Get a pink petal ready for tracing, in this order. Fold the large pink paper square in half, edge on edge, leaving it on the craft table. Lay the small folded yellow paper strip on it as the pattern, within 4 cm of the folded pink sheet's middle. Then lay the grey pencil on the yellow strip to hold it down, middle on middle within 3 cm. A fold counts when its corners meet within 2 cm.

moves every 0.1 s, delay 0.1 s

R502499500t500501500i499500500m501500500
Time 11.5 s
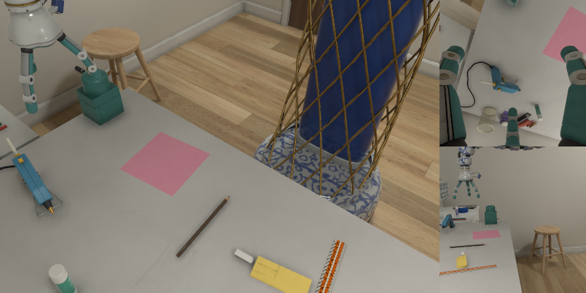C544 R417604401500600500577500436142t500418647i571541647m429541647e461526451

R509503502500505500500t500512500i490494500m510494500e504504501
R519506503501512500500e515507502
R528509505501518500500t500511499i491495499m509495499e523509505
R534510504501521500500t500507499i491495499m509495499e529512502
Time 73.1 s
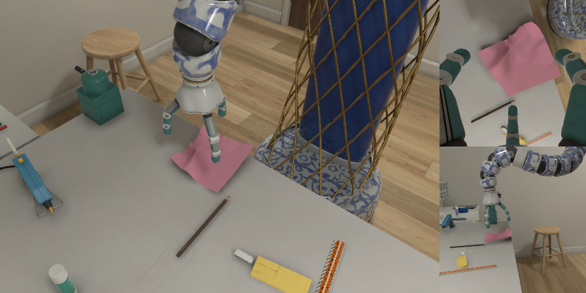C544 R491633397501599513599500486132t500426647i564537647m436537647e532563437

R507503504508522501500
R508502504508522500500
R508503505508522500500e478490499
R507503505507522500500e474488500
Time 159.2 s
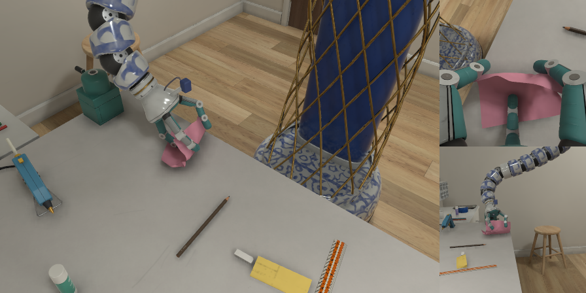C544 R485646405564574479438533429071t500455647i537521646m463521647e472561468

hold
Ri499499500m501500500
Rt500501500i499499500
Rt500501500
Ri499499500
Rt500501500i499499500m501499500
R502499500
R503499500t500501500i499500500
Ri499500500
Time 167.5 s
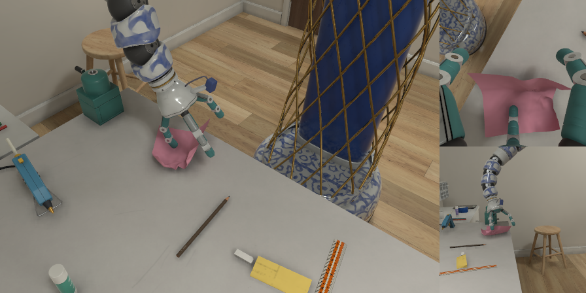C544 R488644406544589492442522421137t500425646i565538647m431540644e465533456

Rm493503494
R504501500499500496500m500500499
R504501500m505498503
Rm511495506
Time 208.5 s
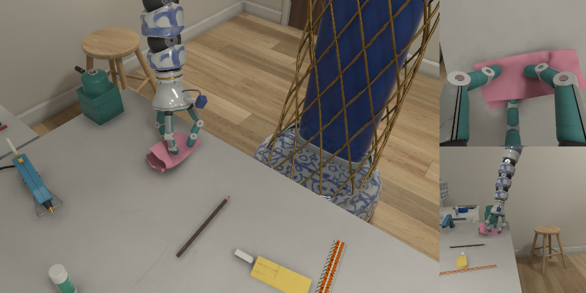C544 R475652406508593464407494464037t500472646i524514646m480512643e471526460

R499502502496499501500m494503503e497504505
R498502502496499501500e496504506
R497502502496500500500
R497502502
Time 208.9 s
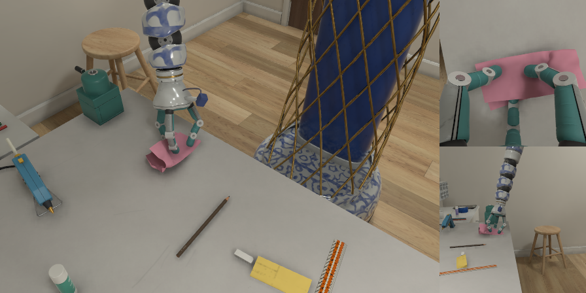C544 R475652407508592461407493463036t500473646i524514646m481513643e471526461

hold
hold
hold
hold
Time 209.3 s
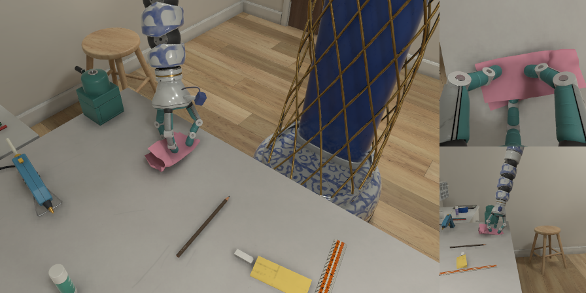C544 R475652407509591459407493464035t500473646i524514646m481513643e470527463

Rt500502500i498499500m494502503
R498501501500500500500i497499500m495501503
hold
Rt500502500i497499500m495501503
Rt500502500m495501503
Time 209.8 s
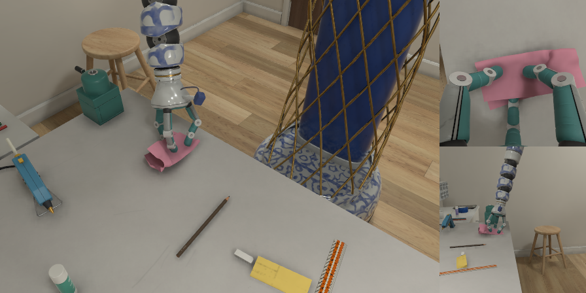C544 R474652408509591459407493464032t500475646i522513646m483512643e470527463

hold
Rt500502500i498499500m495501503
hold
R501500499500499497500t500499500i500500499m494502503
R501497497502498490500t500492501i507504501m488506504
R502495495503498486500t500483501i515508501m482509504e477497485
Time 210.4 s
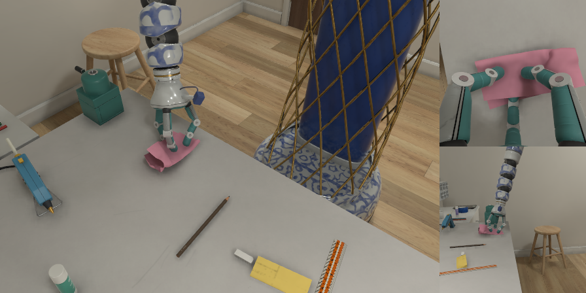C544 R474652408511591460407494463028t500476646i520512646m483511643e469527463

R503494494502498486500t500482500i517509501m480510503e477499487
R504496495502499490500t500487500m480511503e485500491
R505497496502500495500m479511502e495498491
R507498496503500499500m479511502e503498489
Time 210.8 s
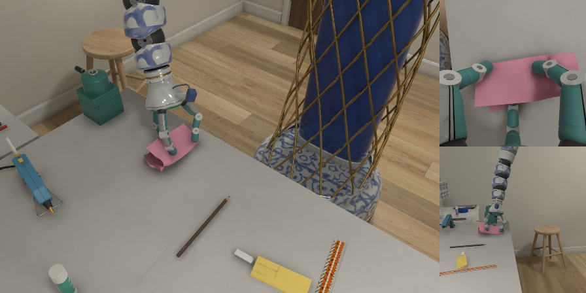C544 R475650406523590463408508462060t500458647i536520647m474516644e463525458

R507499495502501502500m479510502e509496489
R508501495502501505500m480509502e514499491
R507502496500501507500m481509502e517499495
R507504498499501509500m482508502e520501500
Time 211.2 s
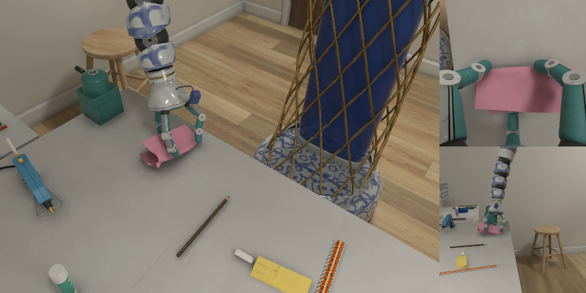C544 R477649405520591465407506463068t500457647i537521647m465521644e466523455

R506507498498501512500m483508503e523505503
R506508499498501511500m483508503
hold
R503506499499501503500m483509503
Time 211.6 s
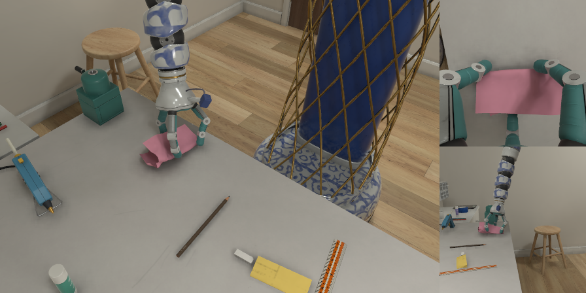C544 R478650404507593464407493464070t500457647i537521647m463521645e475523454

hold
Rm483508503
hold
Rt500505500i495498500m495502504
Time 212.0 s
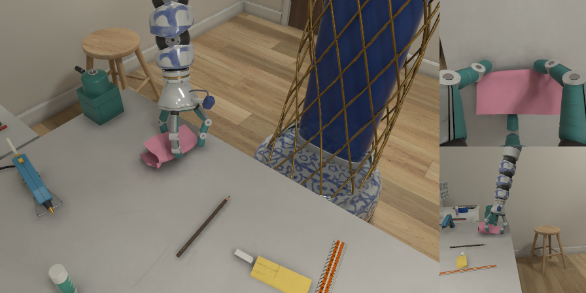C544 R478650404505593464407492464070t500457647i537521647m463521645e477522453

Rm501499502
Rt500505500m503498501
R501506499498499498500t500504500i497498500m504498501
R501505500i497498500m501499501
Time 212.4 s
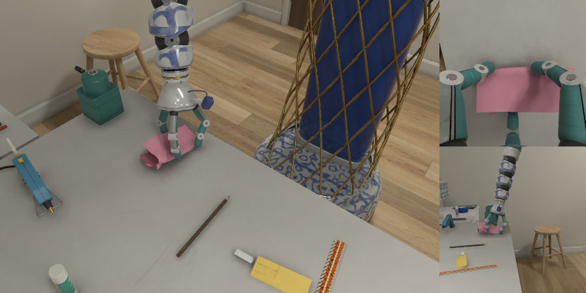C544 R478651404505593464407492464059t500463647i533519647m469519645e476523454

R500505502497499498500t500503499i496497499m501499501
R499504503496499498500t500503499i495497499m500499501e489510515
R500503503t500503499
Rt500502500i498499500
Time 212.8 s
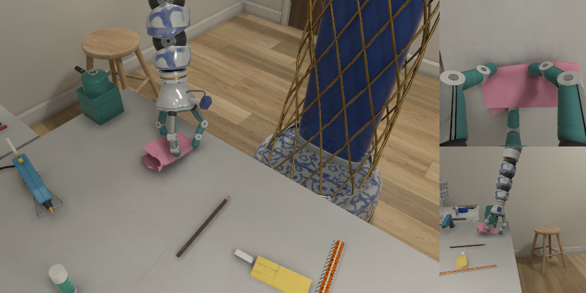C544 R477651405506592462407492464050t500465646i529517646m474517644e474524456

Rm496500502
hold
hold
hold
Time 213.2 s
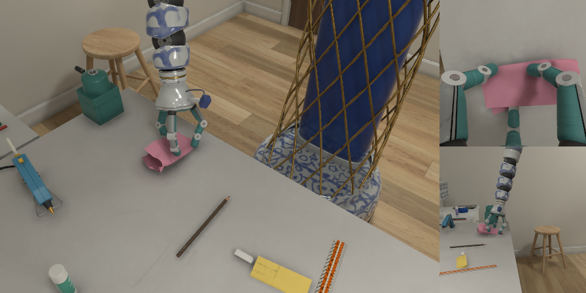C544 R477651405507592461407492464048t500467646i528516646m475517644e474525457

R501500498501500495500i501501500m495500502e490502496
R500499498503499490500t500497501i504502501m493502503
R501499497504499490500t500493501i507504501m490503503
R504499497t500493500i507504500
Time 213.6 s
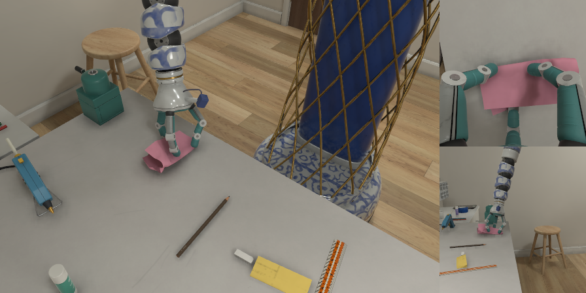C544 R477651404514592463407499463052t500464647i531518647m474517644e470524454

R506500497503500499500t500495500i505503500m489505503e502499491
R507502498503501504500m488505503e512500494
R506504499503502507500m487505503e517502494
R505504498503502508500m486505503e518502493
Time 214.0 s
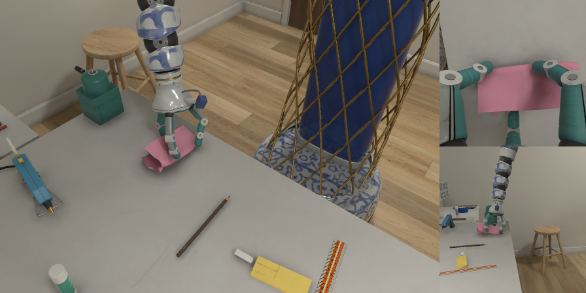C544 R478650404513593466407499463061t500459647i535520647m471519645e471523452

R505505498503502507500m485504503e516503494
R504504498503501506500m484504503e513502494
R503504498502501505500m483504503e510504494
R502504498m483504503
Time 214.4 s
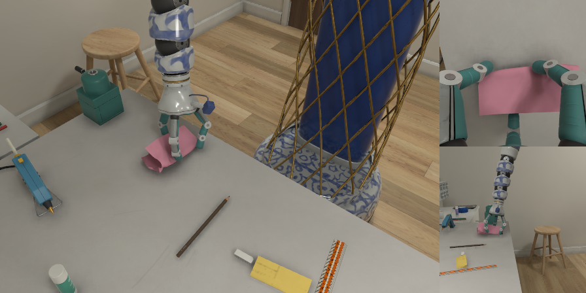C544 R478651403504595470407493465063t500459647i535520647m470520645e478522449

Rm482504503
Rm482505503
Rm482505503
Rm481505503
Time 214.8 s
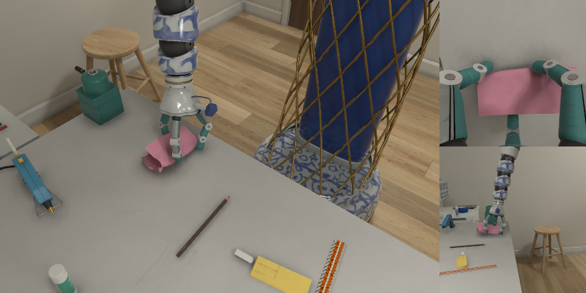C544 R479651403501596471407491465063t500459647i535520647m468519646e480522447

Rt500501500i499499500m485504503
R500504501t500502499i497498499m497500501
R499504501498500498500t500503499i496498499m501498500
R498504502498500497500t500503499i496498499m502498500
R497503503497499496500t500502500
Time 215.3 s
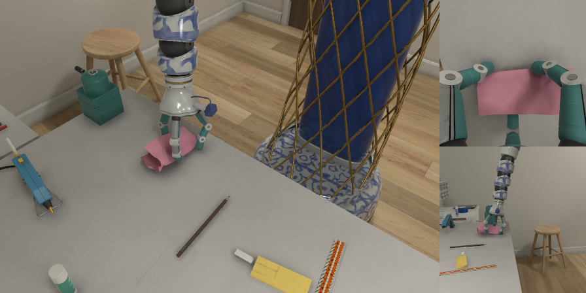C544 R478651403502596471407491465059t500462646i533519646m469518645e479522449

R498502503497499496500t500502500m501499501
R499502502t500502500i498499500
R501502500498500498500t500502500i498499500m499500502
Rt500502500i498499500
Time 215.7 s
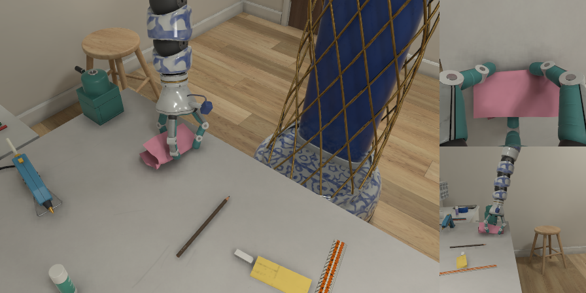C544 R477652404505595469407493465052t500464646i531518646m474516644e476524453

Rt500502500i498499500m498500502
Rt500499501i501501501m493502503
R502501500500500500500t500492501i508505501m484507504
R503499498504501500500t500489501i511506501m479510504
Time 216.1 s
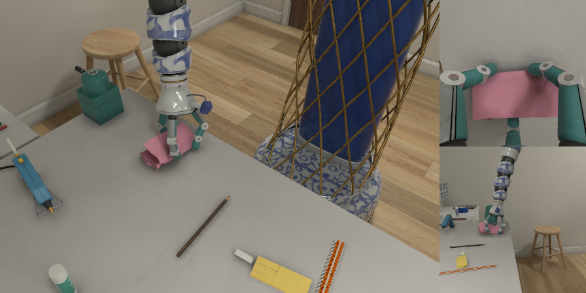C544 R477652404505595468407493465049t500466646i530517646m476516644e475524454

R504498496508501501500t500491500i508505500m476511503
R504498497511501501500m474511503e511488465
R505498499511502501500m475510502
R504500502511501500500m478508501
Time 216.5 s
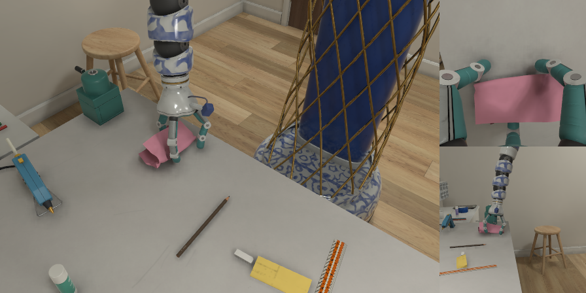C544 R478651403504597476406495465073t500455647i539523647m464523646e479520444

R503502504510501500500
R502504504507501499500e499503487
R502506504504501498500m492501500e494508500
R501506504m496499501e492509509
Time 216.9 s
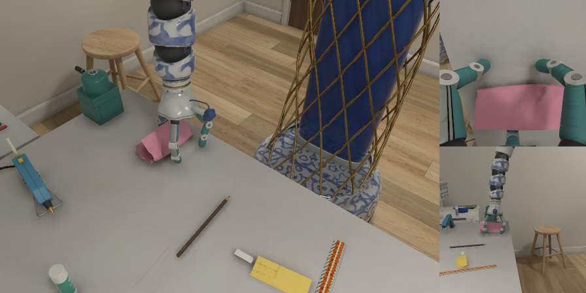C544 R479651404503599485406498466082t500455647i539523647m451528646e481519438

R500506503500500498500m498497501e490512513
R501506501499500498500m499496502e491512513
Rm501495502e492510510
Rm502494502
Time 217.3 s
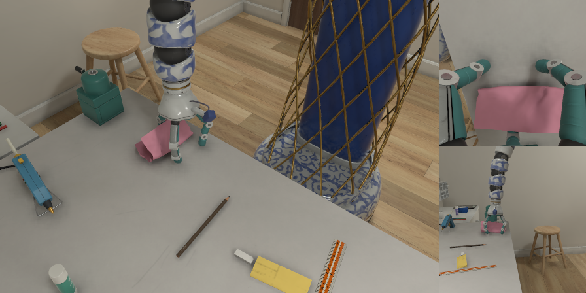C544 R478651405503599488406499466082t500455647i539523647m452529646e480520439

Rm504493502
Rm505492502
Rm507491502
R501505500t500509500i492495500m508493501
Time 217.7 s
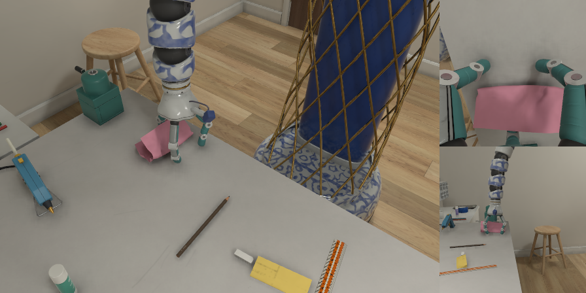C544 R478651405503599488406498466081t500455647i539523647m453527646e480520438

R498505501498500495500t500511500i491494500m510493500
R494505502498500494500t500505500i495497500m511494500
R493504503498500493500t500504500i496497500m511494501
R494504504497500493500t500502500m511495501
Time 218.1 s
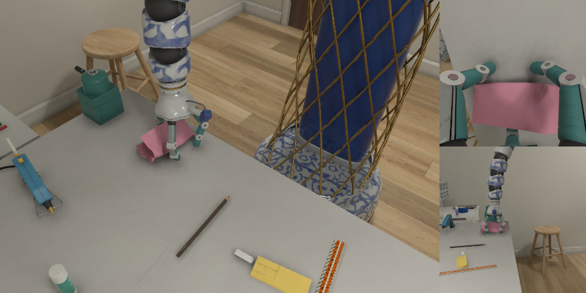C544 R477652405505599488406501466064t500463647i532519647m460521645e478521440

R496505505496500494500t500503499i496498499m502501501
R497505505496500494500t500504499i495497499m501501501
Rt500504499m499502501
Ri497498500
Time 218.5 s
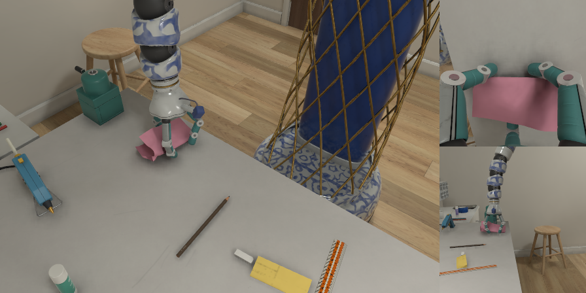C544 R475652407510598486406505466051t500467646i528516646m470517644e473523447

Rt500498501i502501501m502499502
Ri503502501
hold
Rm499501503
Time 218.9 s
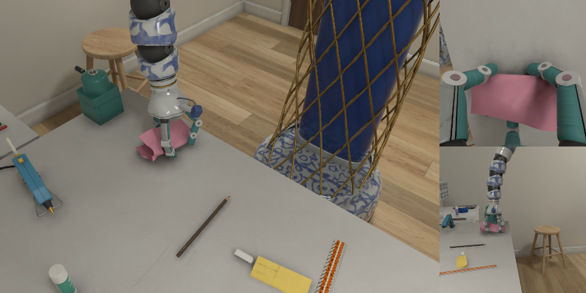C544 R474652407512598485406506466048t500466647i529517647m475514643e471525449

Rm497503504
Rm495504504
Rm493505505
R502504501497500498500m491506505
R502505501m490506505
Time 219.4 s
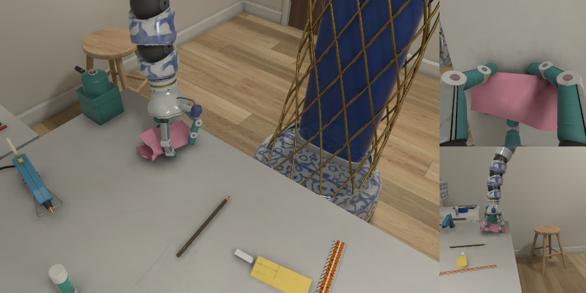C544 R474652407512598485406506466048t500466647i530517647m476514644e471524450

R501505501497500498500m488507505
Rm487508506
Rm485510506
Rm484511506
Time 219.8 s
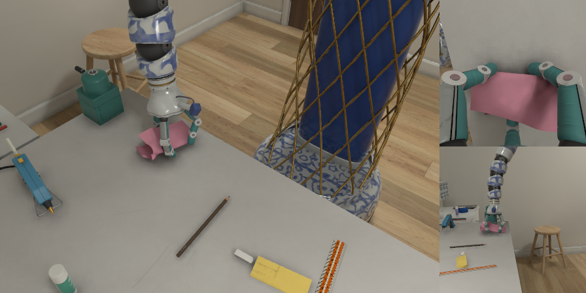C544 R474652407513598483406506465048t500466647i530517647m476513644e470525452

R503506501m483512506
Rt500504500i497498500m493506505
R501507503497499497500t500505500i495497500m500501503
R499507504495499495500t500505500m501500502
R498506505494499494500t500505500i495498500
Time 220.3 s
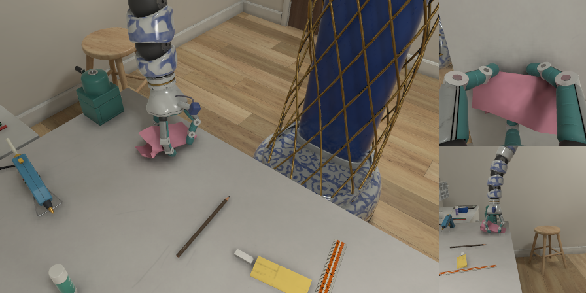C544 R474652407514597482407507465041t500469647i527515647m479512645e469525452

R498505504494500494500t500503499i497499499m499501501
R498503502495500495500t500504499i496498499m498500502
R499503501i496498499
hold
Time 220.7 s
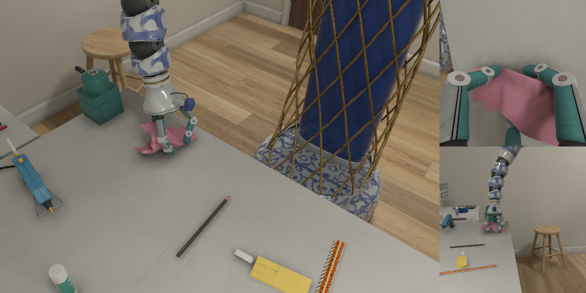C544 R473653408519595477407510464032t500471647i523513646m485509642e465529461

R502502500
Rt500504499m496502503
hold
R504501498t500503499i501500500m495503503
R507498494502500499500t500497500i505503501m489506504
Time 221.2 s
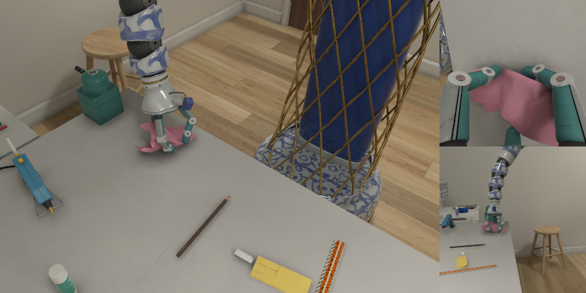C544 R472653409520595476407510464029t500472647i521512646m486509642e464530463

R509496491503500498500t500489500i512507501m482510504
R509495491503500497500t500486500i515509501m479512504
R508496493502500496500m480512503
R507497495500500496500m481511503
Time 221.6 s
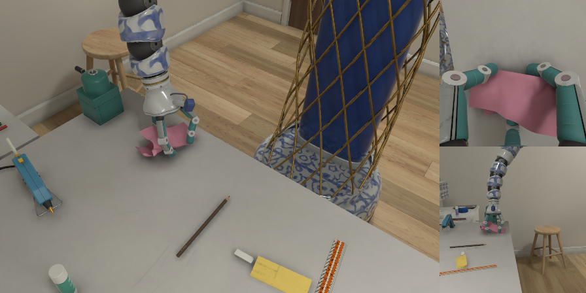C544 R474651406521595479407513465049t500464647i530517647m477513644e465530460

R507499496m483511502
R507500496m484510502
R506500497m484510502
Rm485509502
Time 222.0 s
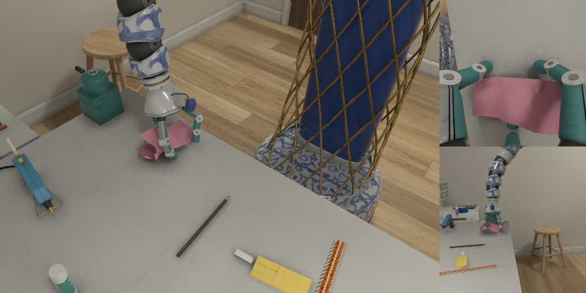C544 R476650405524595479408515465065t500458646i536521647m467519645e465530459

hold
Rm487508502
Rm487508503
hold
hold
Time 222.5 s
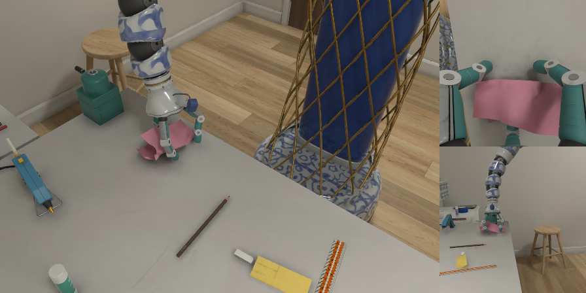C544 R477650404524595479408515465068t500458646i536521647m463521646e466529459

R500502501497500495500
R499500501494500490500
R497499502491500486500
R495498503488500485500
